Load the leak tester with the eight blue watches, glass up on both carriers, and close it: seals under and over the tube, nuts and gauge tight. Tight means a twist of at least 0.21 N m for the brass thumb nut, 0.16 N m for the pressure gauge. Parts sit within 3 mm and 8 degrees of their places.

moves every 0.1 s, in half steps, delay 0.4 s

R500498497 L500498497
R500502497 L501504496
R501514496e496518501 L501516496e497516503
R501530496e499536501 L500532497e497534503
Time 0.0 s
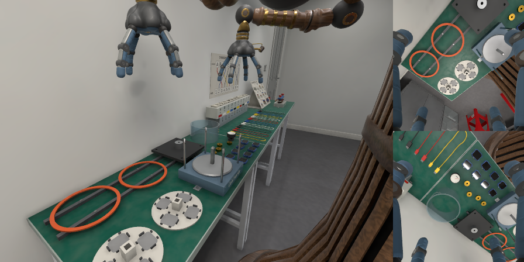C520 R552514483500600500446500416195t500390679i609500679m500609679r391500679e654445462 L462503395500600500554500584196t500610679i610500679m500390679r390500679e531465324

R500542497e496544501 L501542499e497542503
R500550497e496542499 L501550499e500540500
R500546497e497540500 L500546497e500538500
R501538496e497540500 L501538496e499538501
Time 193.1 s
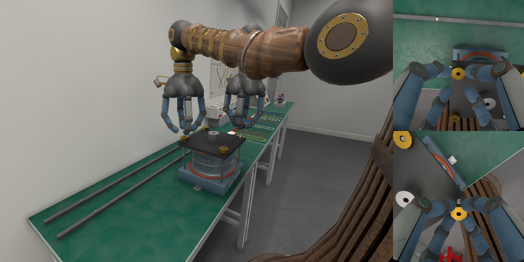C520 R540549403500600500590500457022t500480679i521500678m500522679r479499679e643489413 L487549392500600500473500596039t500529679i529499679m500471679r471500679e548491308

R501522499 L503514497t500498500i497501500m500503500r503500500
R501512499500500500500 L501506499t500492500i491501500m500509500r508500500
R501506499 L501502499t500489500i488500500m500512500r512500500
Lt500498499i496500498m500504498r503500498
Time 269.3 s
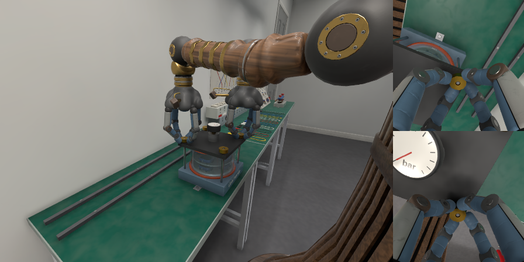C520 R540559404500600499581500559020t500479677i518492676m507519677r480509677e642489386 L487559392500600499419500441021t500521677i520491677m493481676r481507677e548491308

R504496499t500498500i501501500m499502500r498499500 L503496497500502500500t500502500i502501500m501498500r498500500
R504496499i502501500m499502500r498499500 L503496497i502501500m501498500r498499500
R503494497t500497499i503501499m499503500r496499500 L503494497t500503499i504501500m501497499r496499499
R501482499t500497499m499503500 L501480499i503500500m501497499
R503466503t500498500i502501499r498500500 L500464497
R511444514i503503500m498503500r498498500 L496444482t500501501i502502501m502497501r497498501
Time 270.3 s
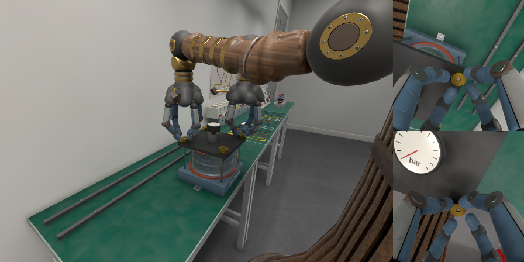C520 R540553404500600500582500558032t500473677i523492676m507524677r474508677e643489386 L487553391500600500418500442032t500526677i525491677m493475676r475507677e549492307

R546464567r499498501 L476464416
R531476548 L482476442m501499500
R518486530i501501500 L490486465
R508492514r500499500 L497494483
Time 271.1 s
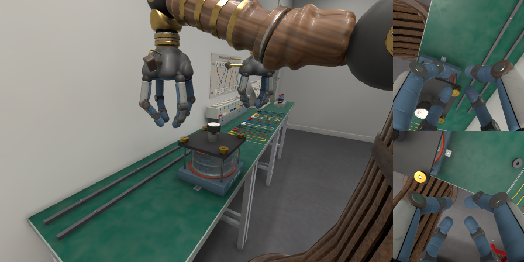C520 R555533427500600499582501558038t500471678i529500679m500529679r471501679e646488384 L479534364500600500418500442039t500529679i529500679m500471679r471501678e556492300

hold
R501500499
hold
hold
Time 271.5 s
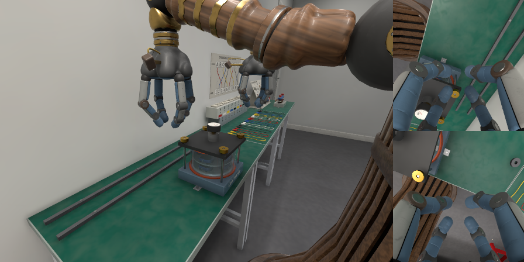C520 R555533427500600500582500558038t500471678i530500678m500529679r471500679e646488384 L479533364500600500418500442039t500529679i529500679m500471679r471501678e556492300

hold
hold
hold
hold
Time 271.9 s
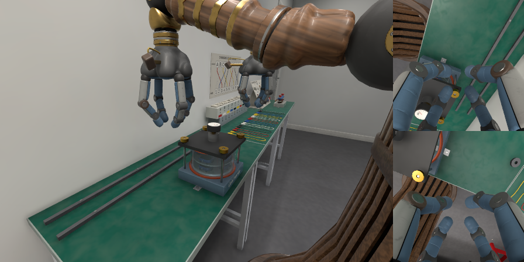C520 R555533427500600500582500558038t500471678i530500678m500529679r471500679e646488384 L479533364500600500418500442039t500529679i529500679m500471679r471501678e556492300

hold
hold
hold
hold
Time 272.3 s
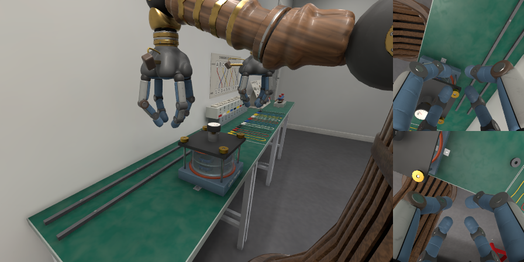C520 R555533427500600500582500558038t500471678i530500678m500529679r471500679e646488384 L479533364500600500418500442039t500529679i529500679m500471679r471501678e556492300

done
